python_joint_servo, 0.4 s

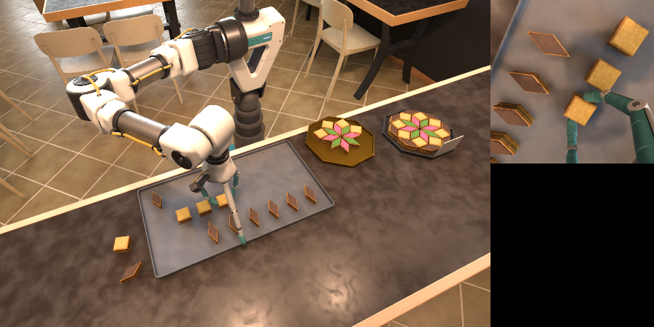R joints 115 67 -100 100 -83 94 35, 520 -332 25, 0 0 -100, -100 6 0, 114, tips 0 -138 177, 23 12 202, -23 13 202. Torso joints 239. Base. Camera 950 -452 721, -59 26 -77, 44 90 -4
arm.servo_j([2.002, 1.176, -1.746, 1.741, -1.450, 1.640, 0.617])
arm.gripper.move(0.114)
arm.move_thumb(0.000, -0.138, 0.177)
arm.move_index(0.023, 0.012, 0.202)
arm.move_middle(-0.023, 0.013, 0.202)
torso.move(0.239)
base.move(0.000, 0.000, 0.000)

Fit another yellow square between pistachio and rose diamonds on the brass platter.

arm.servo_j([2.043, 1.146, -1.715, 1.739, -1.426, 1.704, 0.631])
arm.gripper.move(0.098)
arm.move_thumb(0.000, -0.137, 0.178)
arm.move_index(0.019, 0.012, 0.201)
arm.move_middle(-0.019, 0.012, 0.201)
